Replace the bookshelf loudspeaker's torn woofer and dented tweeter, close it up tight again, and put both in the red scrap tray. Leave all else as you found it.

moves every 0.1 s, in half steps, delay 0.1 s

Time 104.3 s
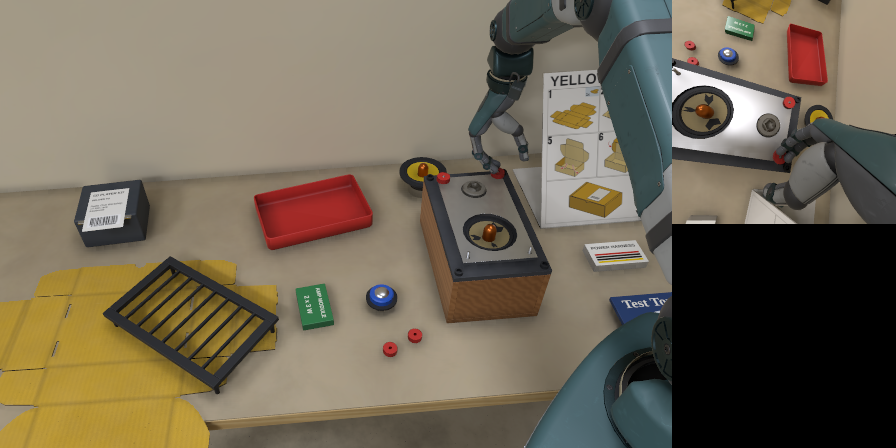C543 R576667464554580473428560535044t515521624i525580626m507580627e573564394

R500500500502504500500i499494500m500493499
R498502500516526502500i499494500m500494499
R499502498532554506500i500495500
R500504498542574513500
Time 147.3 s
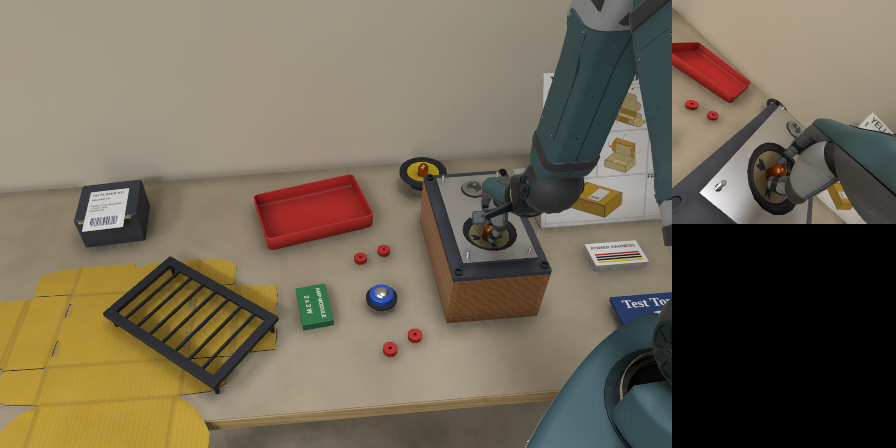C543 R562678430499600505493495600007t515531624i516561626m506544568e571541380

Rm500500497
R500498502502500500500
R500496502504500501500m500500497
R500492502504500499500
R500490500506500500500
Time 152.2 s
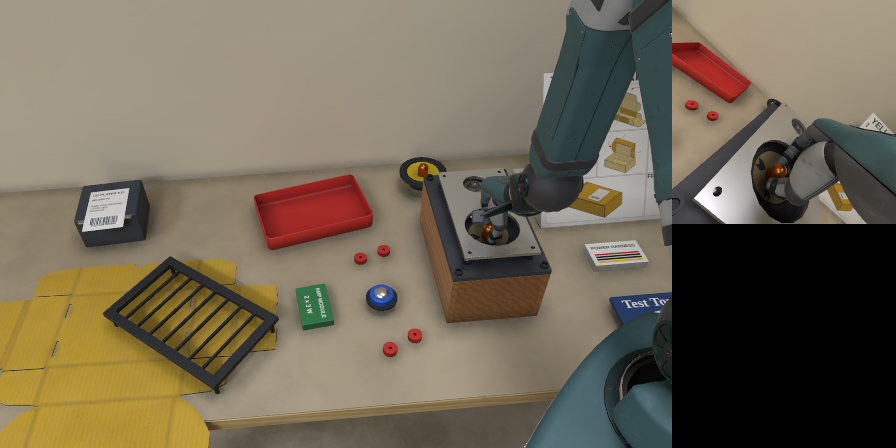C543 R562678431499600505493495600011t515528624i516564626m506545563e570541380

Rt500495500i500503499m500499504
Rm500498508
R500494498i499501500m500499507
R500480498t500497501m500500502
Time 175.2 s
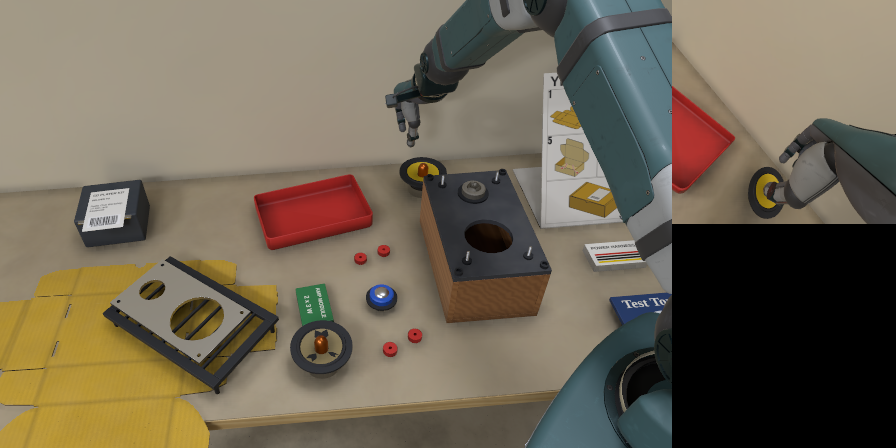C543 R533666487500600499478501598020t515523624i515571625m506544574e558559390

R554566548502510500500
R536586530502506500500
R517586513
R507566504
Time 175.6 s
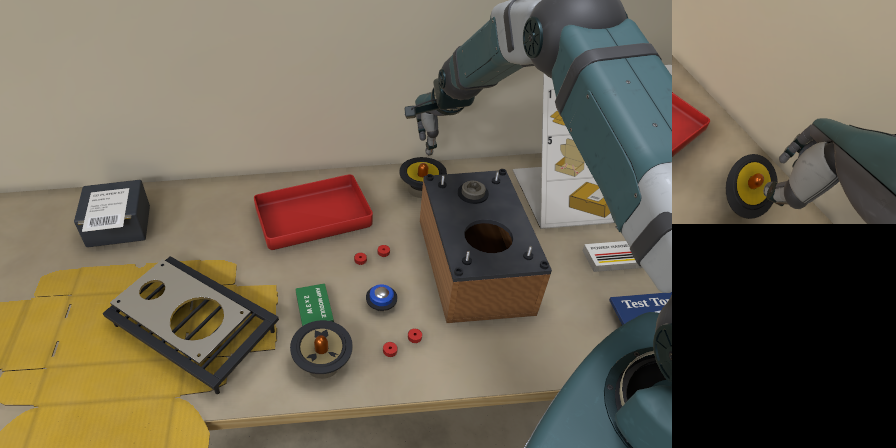C543 R543679495500600499484501599020t515523624i515571625m506544574e563574397

R502540500
R500518500
hold
R500500500500500500500
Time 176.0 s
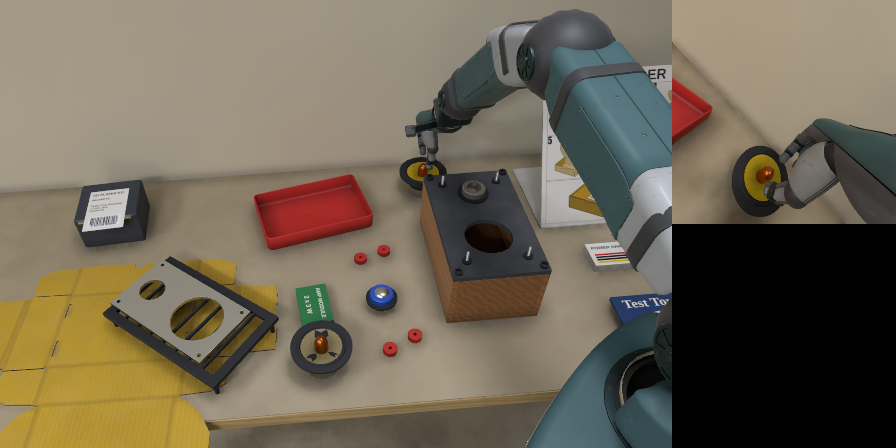C543 R544689496500600500484500599020t515523624i515571625m506544574e563582399

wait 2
R497518503
R496534509
R496538507
R499532504
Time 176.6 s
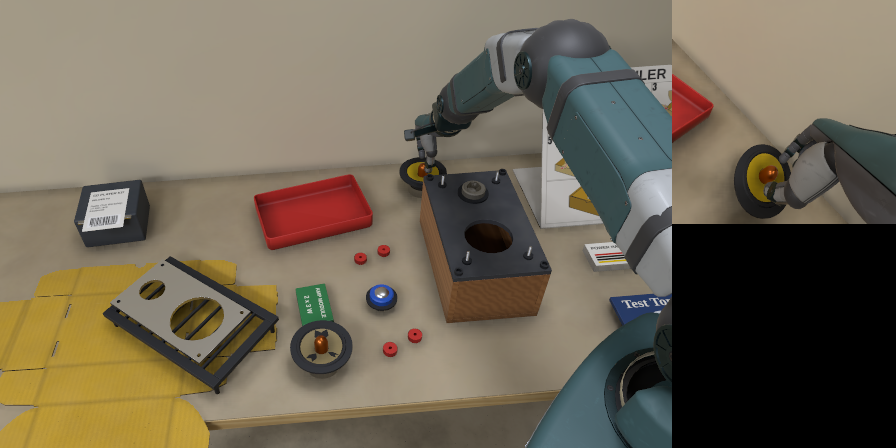C543 R543692497500600500484500599020t515523624i515571625m506544574e563586400

R500518500
hold
hold
Rt500505500i500496500
hold
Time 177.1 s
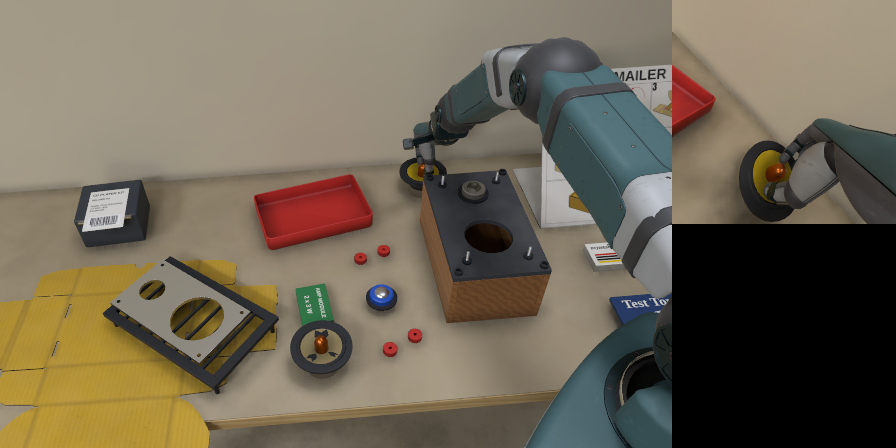C543 R543697497500600500484500599020t515523624i515571625m506544574e562591400

Ri500496500
Rt500504500i500496500
Rt500504500i500496500
Rt500504500i500496500
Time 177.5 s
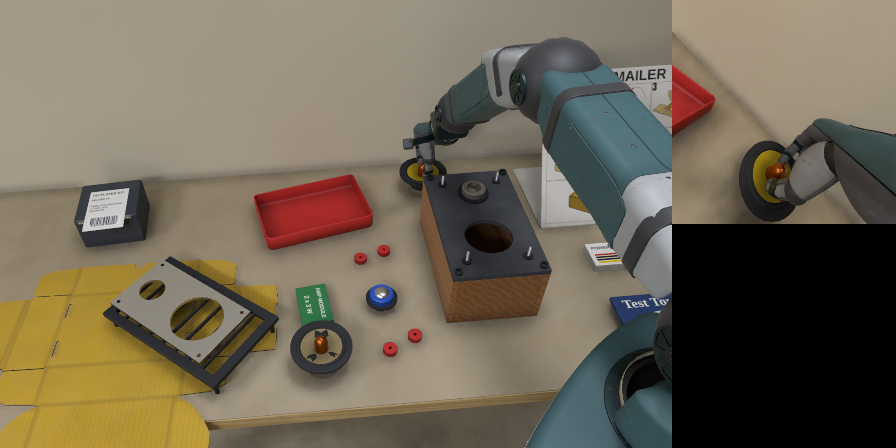C543 R543697497500600500484500599013t515528624i515567625m506544574e562591400

R500500500t500499500i500496500
Ri500496500
Rt501507498i501495498
Rt501514496i502489496m500500497
Rt502519495i503485495
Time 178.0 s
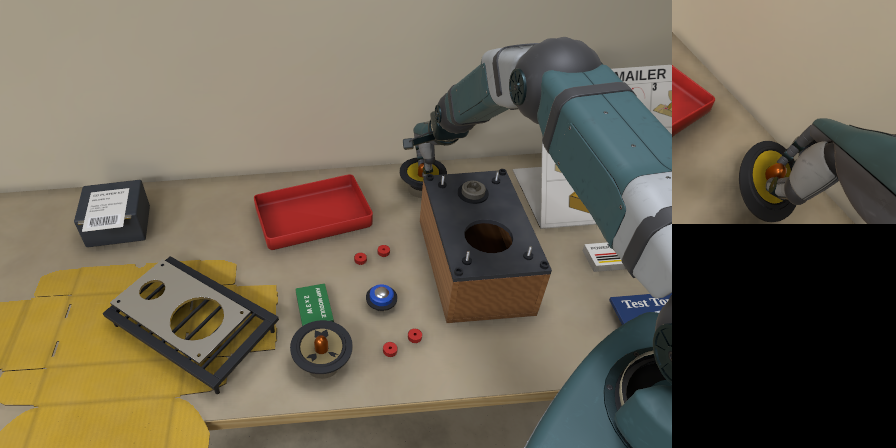C543 R543697497500600500484500599009t515529624i515562625m506544574e562591400

Rt501517495i502485495m500500497
Rm500500497
Rm500500497
Rm500500497
R500496500
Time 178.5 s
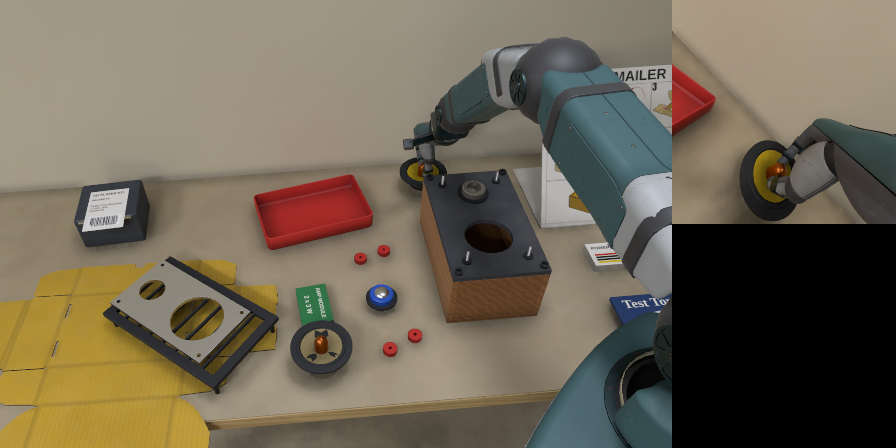C543 R543697497500600500484500599007t515531624i515562625m507544569e562591400

R500484500t502516495m500500497
R500464500
R500434500
R500408500m500500497
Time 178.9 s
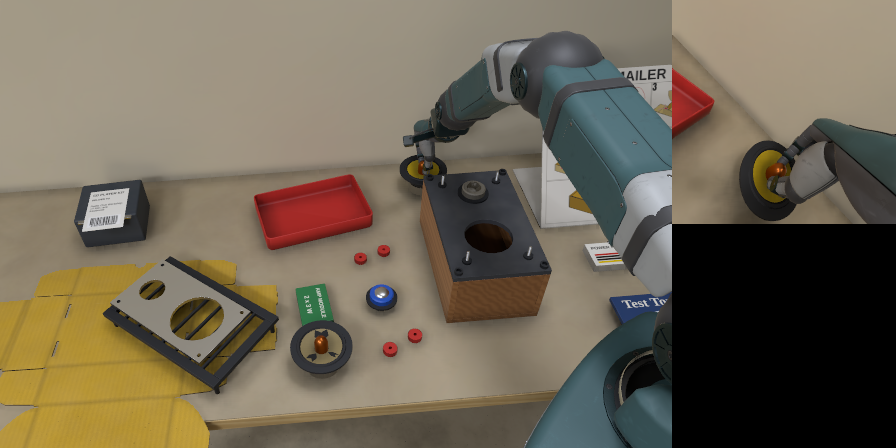C543 R543695497500600500484500599008t515531624i515562625m507544566e562588400

R500394500
R501392496
R503390488
R508396475
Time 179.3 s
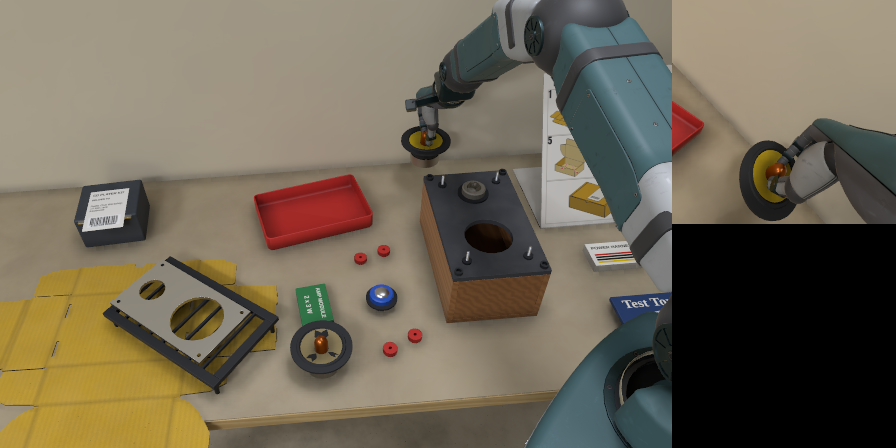C543 R543673497500600500484500599008t515531624i515562625m507544563e563572397

R519416449500502500500
R527442424
R531466407498502500500
R533486399498504500500
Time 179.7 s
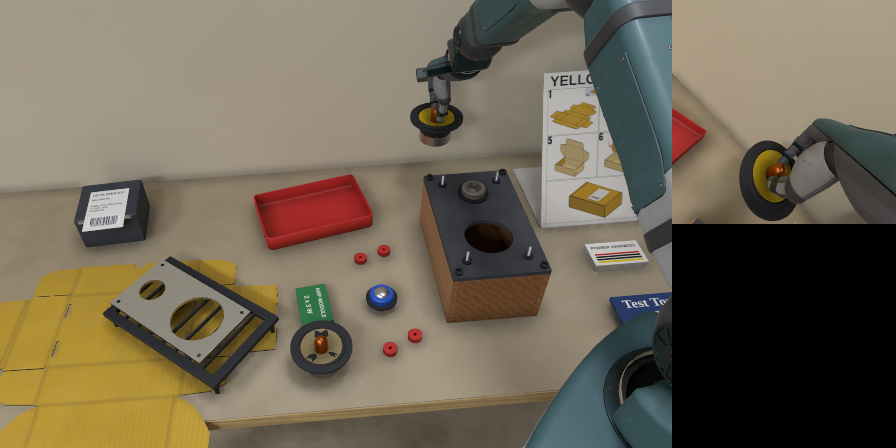C543 R547656487500600501485499599007t515531624i515562625m507544563e565552388

R534498397
R534500397498504500500
R534500397498504500500
R532500397
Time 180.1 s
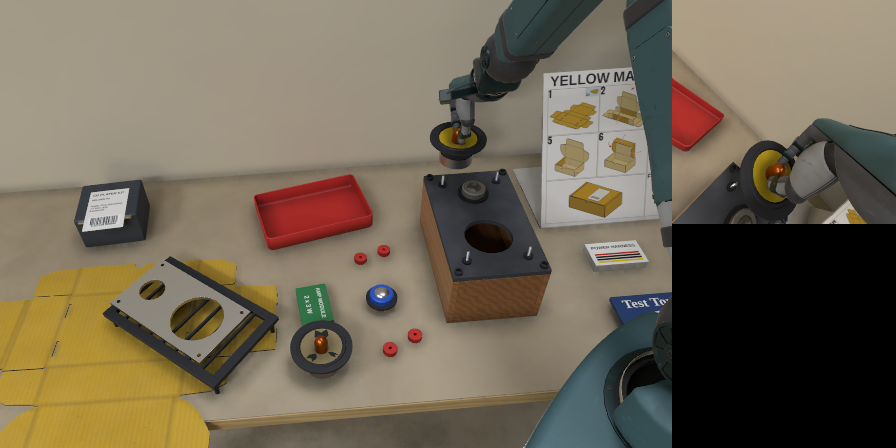C543 R554654465500600501488499599007t515531624i515562625m507544563e568538377

R530500396498504500500
R527502398
R526518405498504500500
R523534417
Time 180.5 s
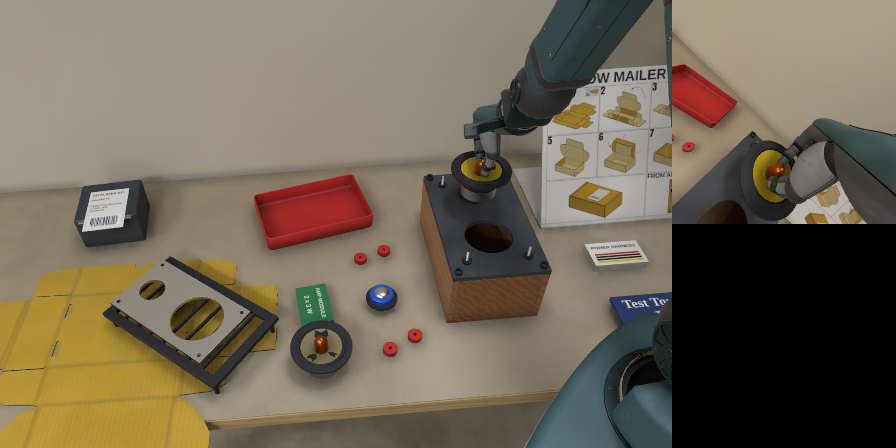C543 R560655443500600500490500600007t515531624i515562625m507544563e571529366

R513540446
R506538475
R502524492
hold
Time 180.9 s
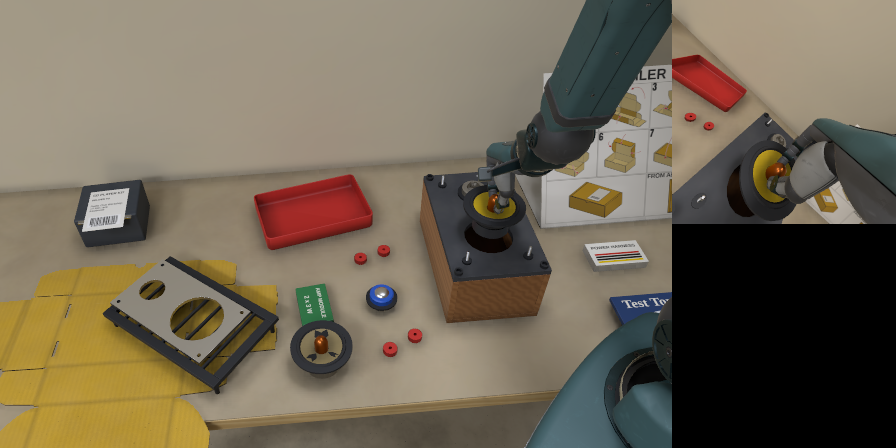C543 R563662431500600500492500600007t515531624i515562625m507544563e572529367

R500498500
hold
hold
hold
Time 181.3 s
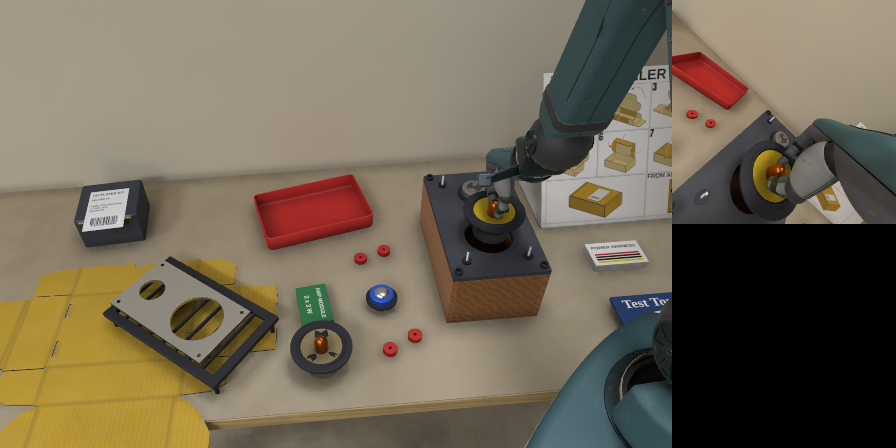C543 R563664430500600500492500600007t515531624i515562625m507544563e572530368

hold
R500506500
R500516500
R500524500
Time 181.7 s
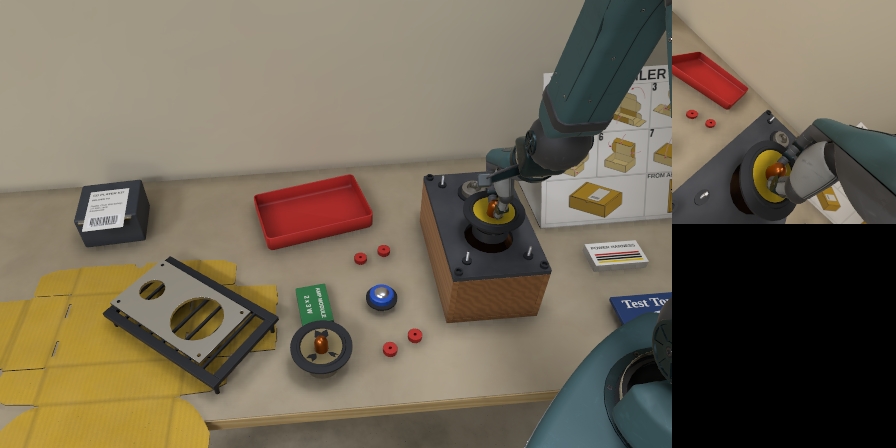C543 R563665430500600500492500600007t515531624i515562625m507544563e571531369

R500528500
R500532500
R500532500
R500530500
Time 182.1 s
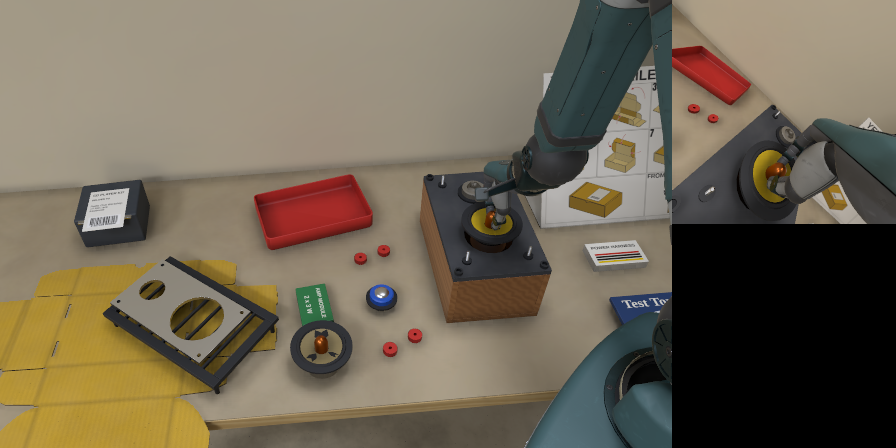C543 R563671430500600500492501600007t515531624i515562625m507544563e571535374

R500524500
R500518498
R500510500
hold
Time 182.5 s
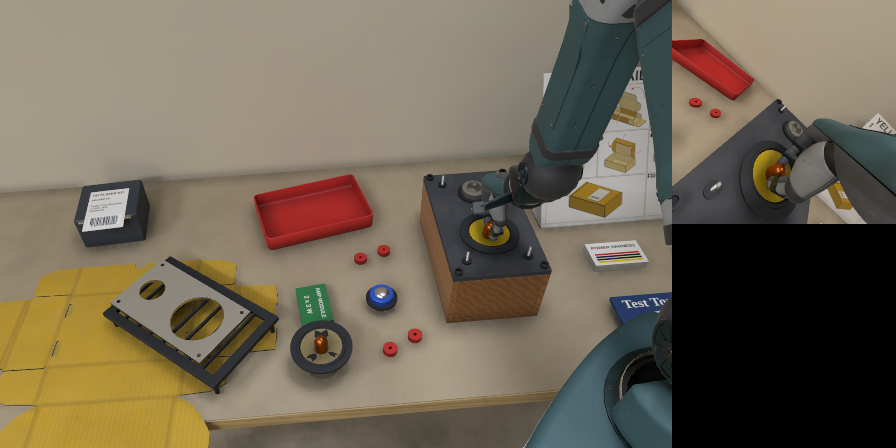C543 R563677431500600500492500600007t515531624i515562625m507544563e571540379

R500498500
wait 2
R500500498t501508498i501492498
Rt500499500i500499500
Rt500498500i500502500
Rt500496500i500504500
R500500500
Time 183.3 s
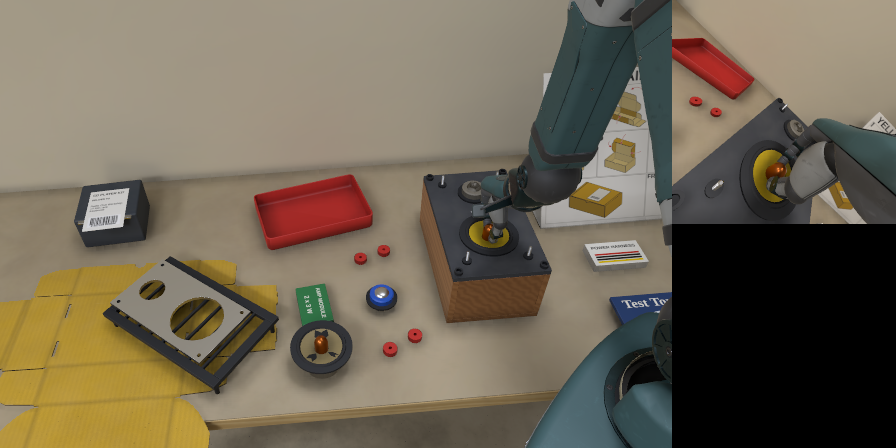C543 R563678430500600500492500600010t515529624i515564625m507544563e571540379

hold
Rt500498500m500499504
Ri500501500m500499507
R500492500m500499507
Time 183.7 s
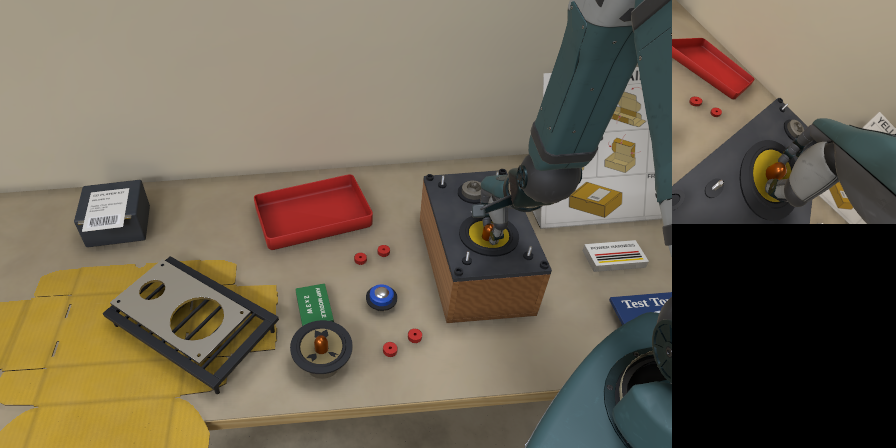C543 R563678430500600500492500600014t515527624i515567625m507544564e571540379

R500478500m500500502
R499464506m500500502
R498452518m500500502
R495454544t500488500i500512500
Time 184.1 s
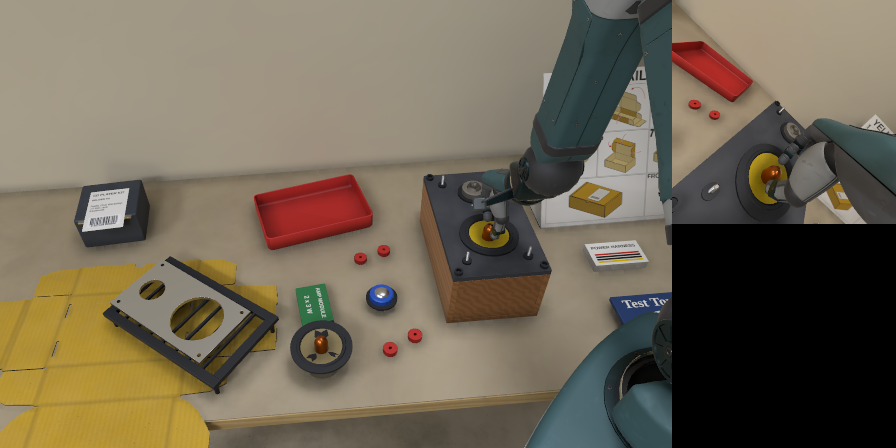C543 R563675431500600500492500600015t515526624i515568625m507543569e571537376

R494466575t500486500i500514500m499500502
R491484595m499500502
R491500601m500501503
R494512583m500501502
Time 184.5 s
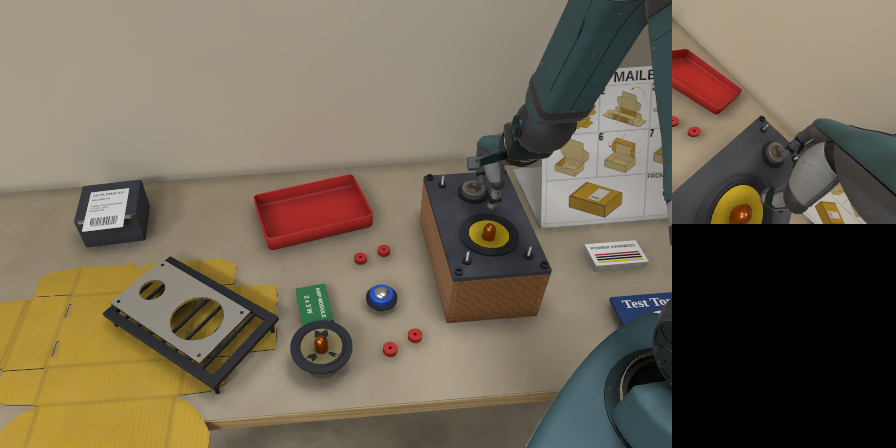C543 R561667445500600499491501600033t515514624i515581625m506543572e571536375

R495524552
R498522524
R500512508
hold
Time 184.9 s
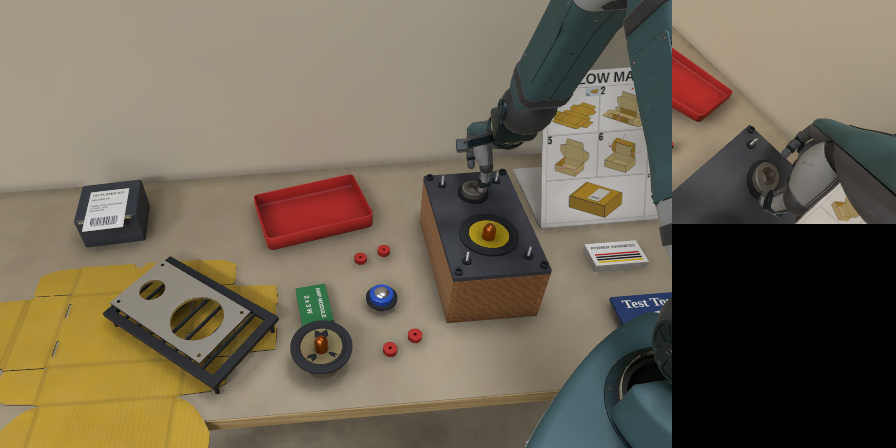C543 R560670457500600499491501600036t515512624i515582625m506544574e570544382

hold
hold
hold
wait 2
R498516500
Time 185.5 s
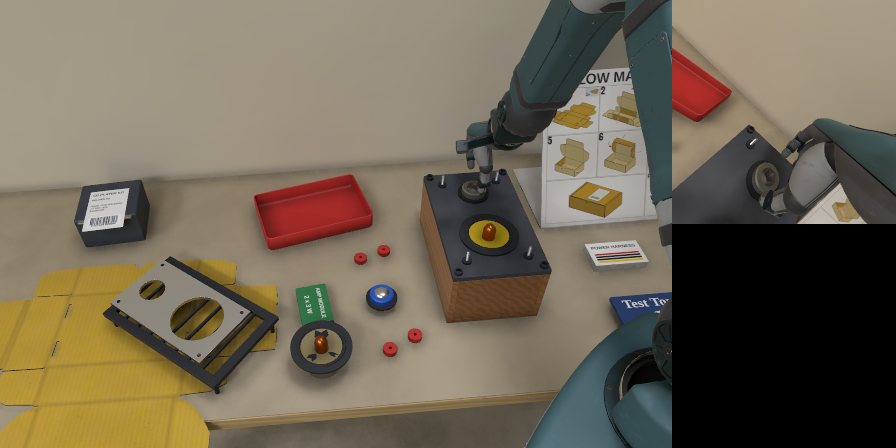C543 R560671458500600500492500600036t515512624i515582625m506544574e570544382

R499532498
R500534500
R500528500
hold
